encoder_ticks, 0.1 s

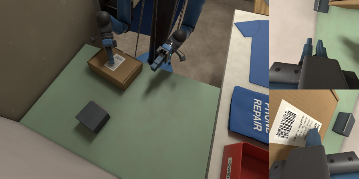R joints -7 5 132 19 -98 -108, 512 -87 101, 55 40 -73, 60 41 68, 0. L joints -2 -22 143 17 -45 -104, 483 157 149, 95 -23 -21, -21 5 -98, 13. Torso joints 548. Base. Camera 897 267 702, -41 -23 -88, -44 90 -2
1966,2107,3555,2270,936,818,0,2026,1803,3678,2237,1532,863,13,548,0,0,2048

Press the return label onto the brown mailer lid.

1970,2124,3531,2267,935,810,1,2026,1802,3679,2237,1533,862,13,548,0,0,2048
